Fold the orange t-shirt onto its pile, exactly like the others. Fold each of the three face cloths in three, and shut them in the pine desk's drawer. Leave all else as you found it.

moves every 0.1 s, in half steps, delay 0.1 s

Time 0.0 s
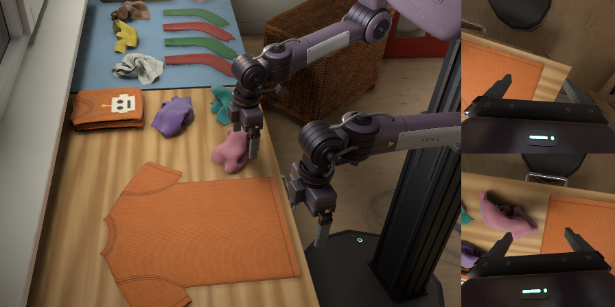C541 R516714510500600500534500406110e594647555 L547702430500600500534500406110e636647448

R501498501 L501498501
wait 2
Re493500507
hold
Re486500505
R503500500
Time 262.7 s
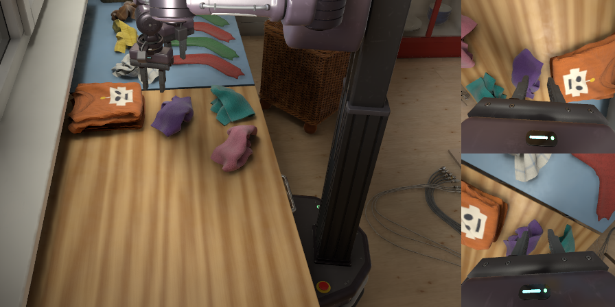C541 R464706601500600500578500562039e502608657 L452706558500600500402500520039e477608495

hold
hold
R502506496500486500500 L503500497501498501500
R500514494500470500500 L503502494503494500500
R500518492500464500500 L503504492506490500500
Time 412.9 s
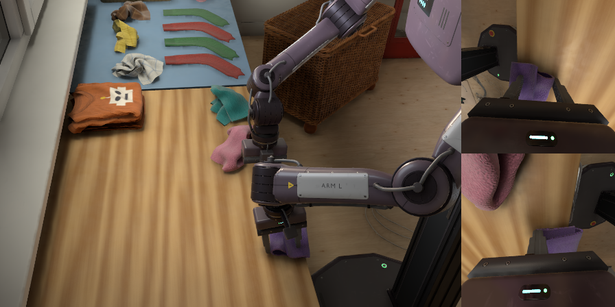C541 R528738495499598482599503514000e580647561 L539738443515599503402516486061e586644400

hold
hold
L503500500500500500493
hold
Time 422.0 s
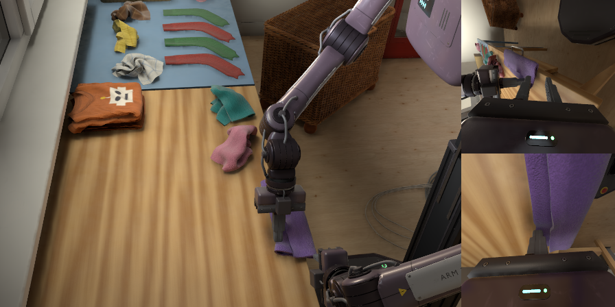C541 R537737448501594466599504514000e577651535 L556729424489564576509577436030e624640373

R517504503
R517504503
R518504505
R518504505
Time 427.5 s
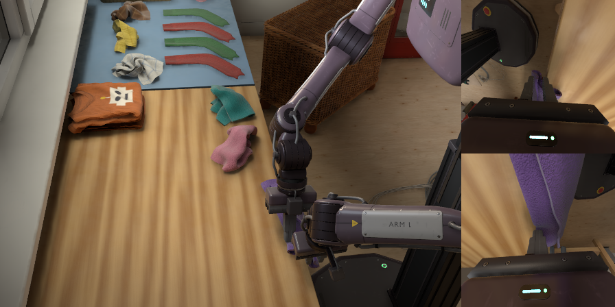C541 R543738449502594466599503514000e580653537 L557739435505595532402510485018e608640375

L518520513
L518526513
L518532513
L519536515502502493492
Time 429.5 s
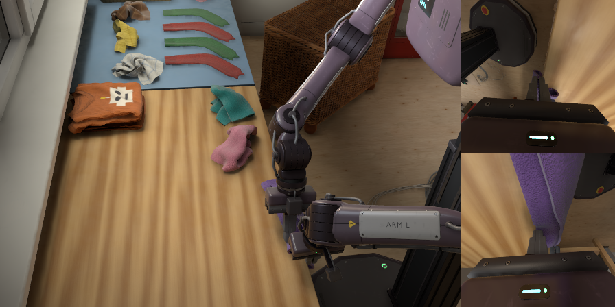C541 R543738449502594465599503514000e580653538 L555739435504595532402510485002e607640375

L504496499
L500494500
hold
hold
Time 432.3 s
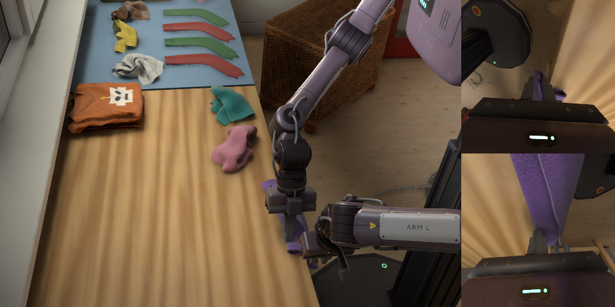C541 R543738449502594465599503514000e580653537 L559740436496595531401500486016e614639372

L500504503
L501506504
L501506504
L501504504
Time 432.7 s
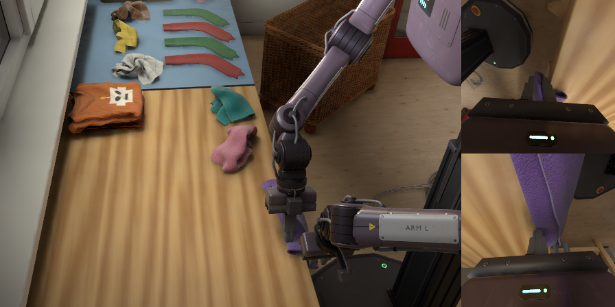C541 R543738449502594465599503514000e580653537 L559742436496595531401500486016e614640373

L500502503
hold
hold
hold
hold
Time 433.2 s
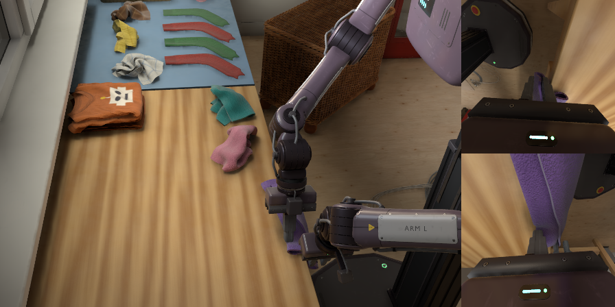C541 R543738449502594465599503514000e580653537 L559742436496595531401500486016e614640373

L501502501
L501504501500500500496
L501504504
L501504504
hold
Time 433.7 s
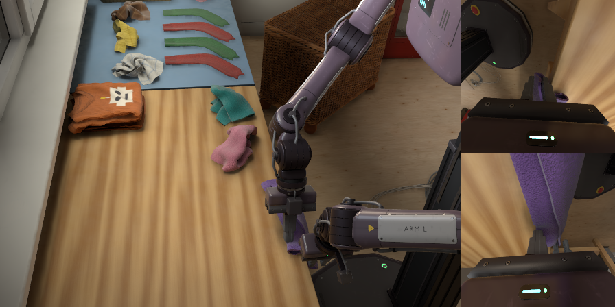C541 R543738449502594465599503514000e580653537 L559743437496595531401500486016e613640374

hold
L500500500500500500488
hold
L501498501
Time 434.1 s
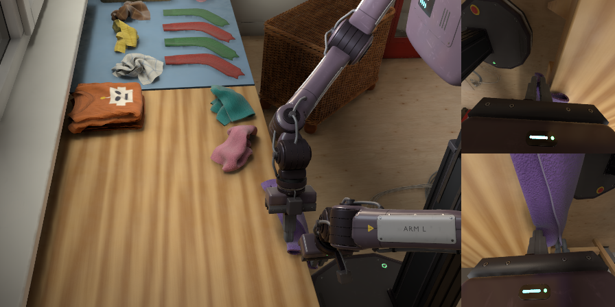C541 R543738449502594465599503514000e580653537 L559744437496595531401500486003e613640374

hold
hold
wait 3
R498490507499500501500
R497476511497500500500
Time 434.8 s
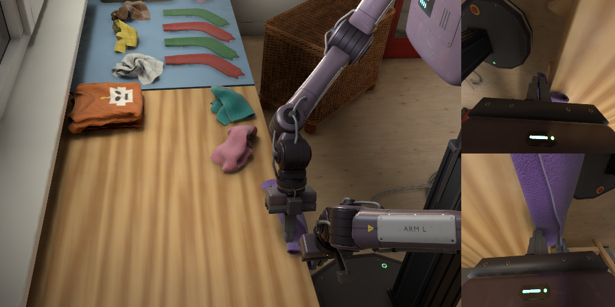C541 R543738449502594465599503514000e580653537 L559744437496595531401500486003e613640374

R497468514497500500500 L501496501
R495464518494500500510 L501494501
R492460529490500498506 L501490501
R487456542485500495508 L501484501
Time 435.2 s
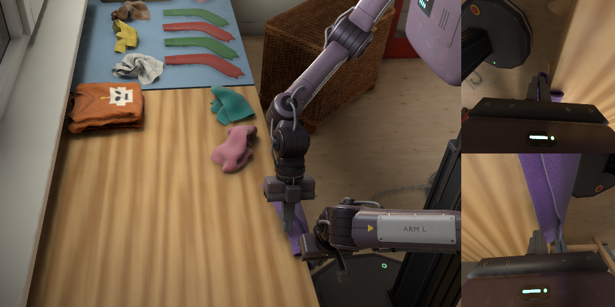C541 R541731452502593462599503514000e581653542 L559743437496595531401500486003e613640374

R481454559480498494500 L500476503
R476454574480498494510 L500468503
R472454581480500494500 L500460503
R473458580480500494510 L499456501
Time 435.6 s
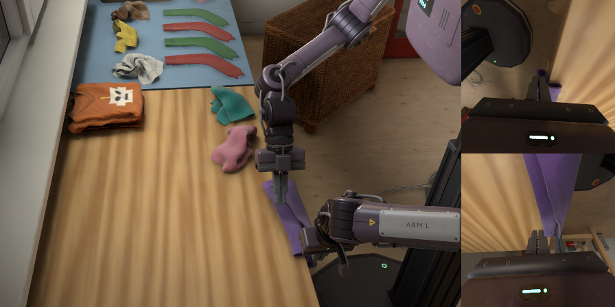C541 R536719468506585448599501514010e583650558 L559736437496595531401500486003e614638371

R477466571482500495500 L497454500
R478472562483500497500 L496452501
R476474556484500498500 L490446504503500500500
R476478556486500497505 L483442505
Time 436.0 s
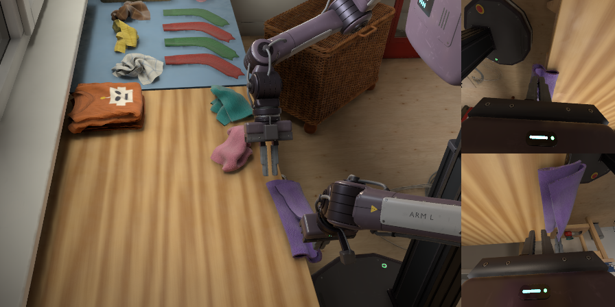C541 R531713481508579439599500514012e584646566 L557727437495595531401500486003e614636369

R476480556486500497500 L477438505503500500500
R477480554487500498500 L474434508503500500500
R477480552487498498500 L473430509503500500500
R477482549486500500505 L469428510503500500500
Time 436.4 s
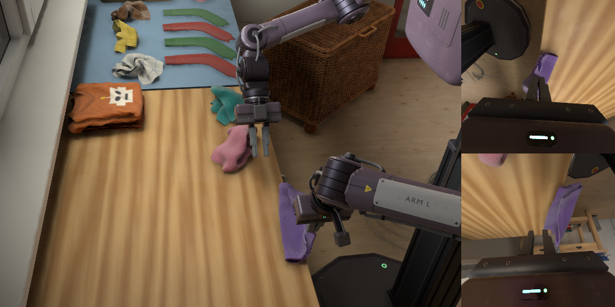C541 R525708494510571430599500515017e583642573 L551711439495594533401500485003e610633367

R480484543486500500500e481474521 L467430512503500500500
R485486542487500498500e475468523 L467430512503500500500e453478497
R483486538487500498500e474472519 L469430510503502500500e447466490
R486490529486500497504e476478512 L470432509503502500500e447460490
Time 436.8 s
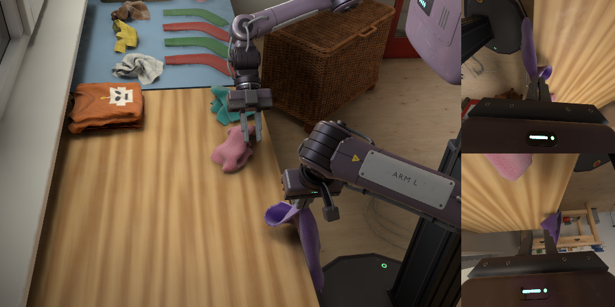C541 R521706503511564424599500514022e580637577 L544697441495594535401500485003e603630367

R489490521487500498500e477482505 L473436512504500499500e451458491
R492490515490500498500e482486501 L476442512504500499500e455456493
R495492513493500498500e484490501 L478444512504500502500e459454492
R497494511e484490501 L478444512504500502500e463454493
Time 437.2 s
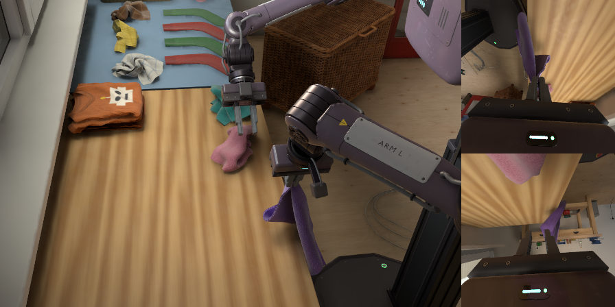C541 R518704507512557418599500514026e575633579 L537682444495593538401500486003e591618364

R495494510497500500500e486490500 L478446512506500500500e465454497
R496494507496500501500e486490500 L480448514e466454499
R496494507497500500500e486490500 L480450514504500502500e469458502
R498494507497500500500e487492498 L480450516504500502500e470462503
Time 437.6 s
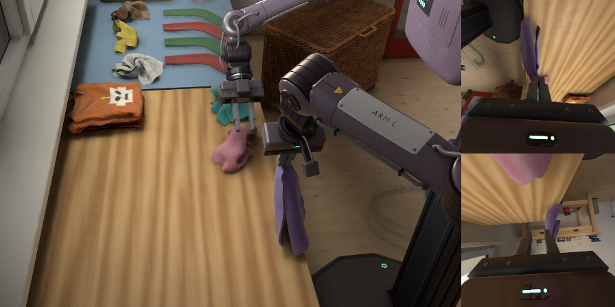C541 R516703509512555417599500514026e574631580 L533672446494591540401500486003e586610363

R498494507497500500500e489494497 L481450518506500500500e473464506
R500496506496500498500 L481452518506500500500e473462506
R500496503 L481454518506500500500e473464509
R501496501497500500500e489494497 L481454518e474464511
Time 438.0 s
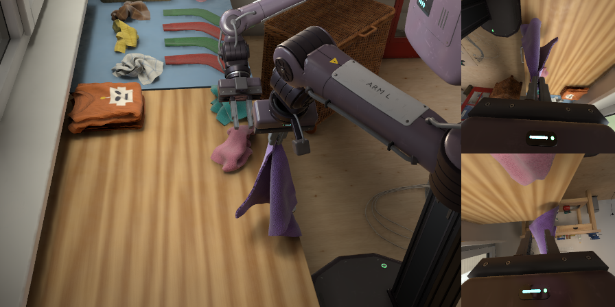C541 R516702511512552416599500514026e572629580 L528662450494590543401500485003e580602364

R500496503496500501500e487490498 L481454518504500502500e477466511
Re487492498 L484460518504500502500e480474511
R504498499499500499500 L491476511
R503496497
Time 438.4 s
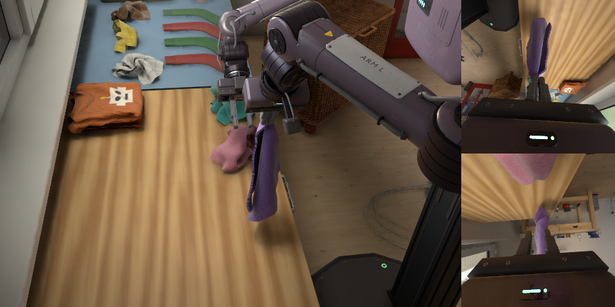C541 R515702512512550415599500514026e571628581 L523653455493589546401500485003e575594366

L503498500
hold
hold
hold
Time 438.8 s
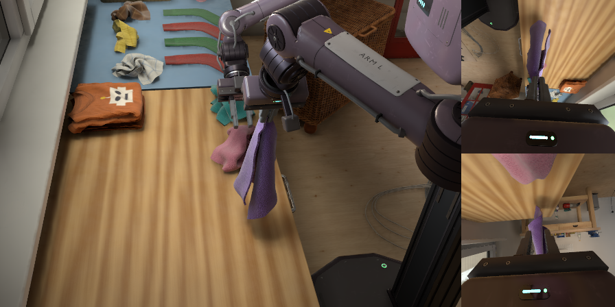C541 R515702511513550415599500514026e571628580 L523653455493589546401500485003e575594366

R503498497 L503498497
R504498496 L504498496
L504498496
hold
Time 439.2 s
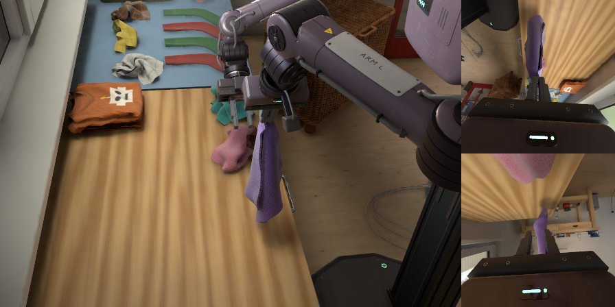C541 R515702511513550414599500514026e571628580 L524653454493589546401500485003e575594366

hold
hold
hold
hold
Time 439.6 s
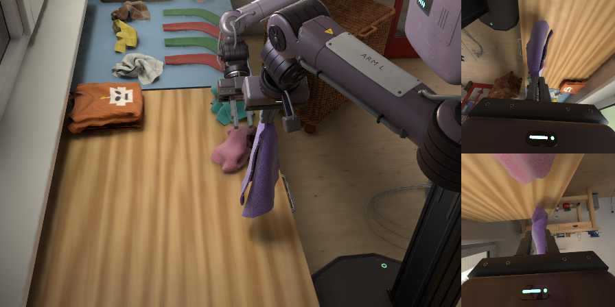C541 R515702511513550415599500514026e571628580 L524653454493589546401500485003e575594366

hold
hold
hold
hold
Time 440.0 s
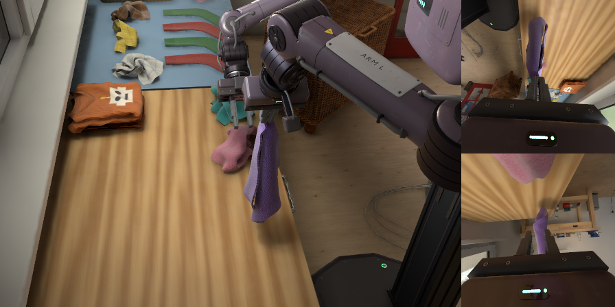C541 R515702511513550415599500514026e571628580 L524653454493589546401500485003e575594366

hold
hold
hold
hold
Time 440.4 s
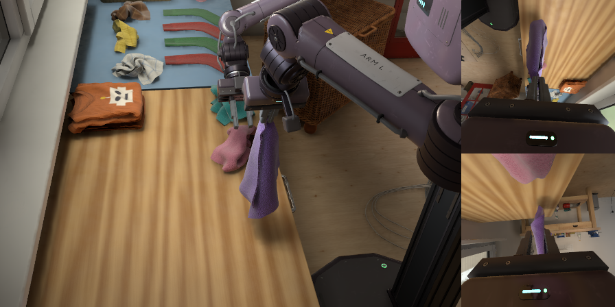C541 R515702511513550415599500514026e571628580 L524653454493589546401500485003e575594366

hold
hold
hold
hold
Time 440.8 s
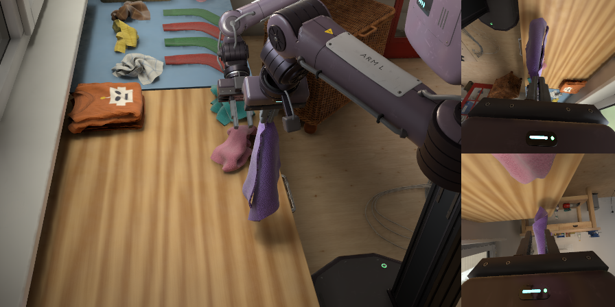C541 R515702511513550415599500514026e571628580 L524653454493589546401500485003e575594366

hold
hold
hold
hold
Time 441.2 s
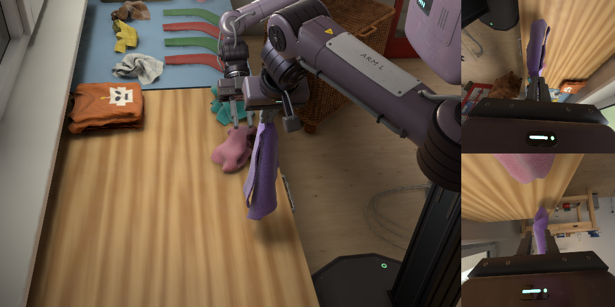C541 R515702511513550415599500514026e571628580 L524653454493589546401500485003e575594366

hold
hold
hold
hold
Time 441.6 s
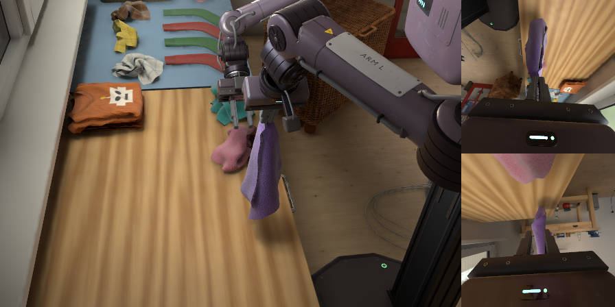C541 R515702511513550415599500514026e571628580 L524653454493589546401500485003e575594366

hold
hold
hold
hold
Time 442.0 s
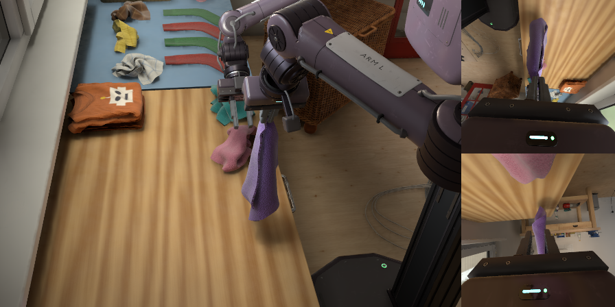C541 R515702511513550415599500514026e571628580 L524653454493589546401500485003e575594366

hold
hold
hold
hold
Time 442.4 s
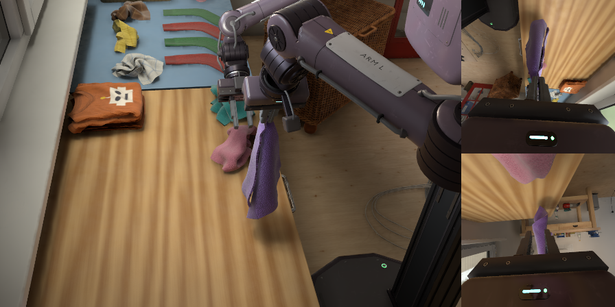C541 R515702511513550415599500514026e571628580 L524653454493589546401500485003e575594366

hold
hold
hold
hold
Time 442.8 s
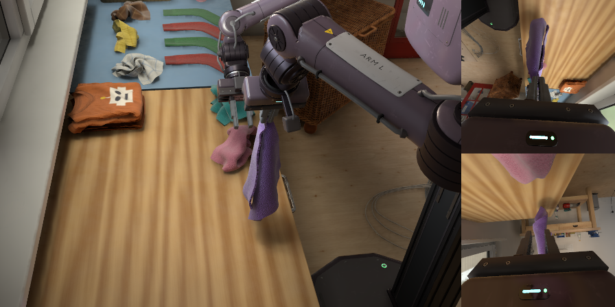C541 R515702511513550415599500514026e571628580 L524653454493589546401500485003e575594366

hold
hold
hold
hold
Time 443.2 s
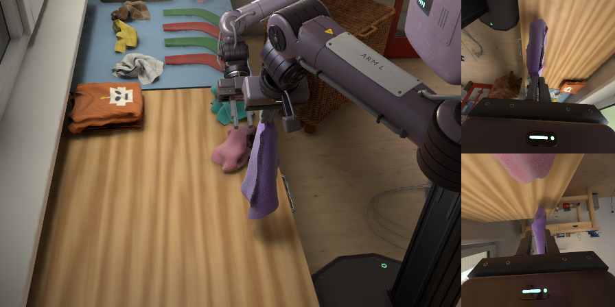C541 R515702511513550415599500514026e571628580 L524653454493589546401500485003e575594366

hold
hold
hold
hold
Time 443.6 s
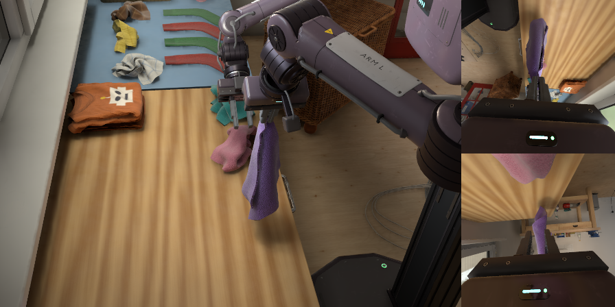C541 R515702511513550415599500514026e571628580 L524653454493589546401500485003e575594366

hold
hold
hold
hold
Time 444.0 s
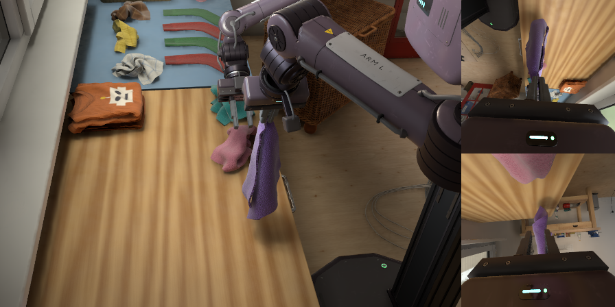C541 R515702511513550415599500514026e571628580 L524653454493589546401500485003e575594366

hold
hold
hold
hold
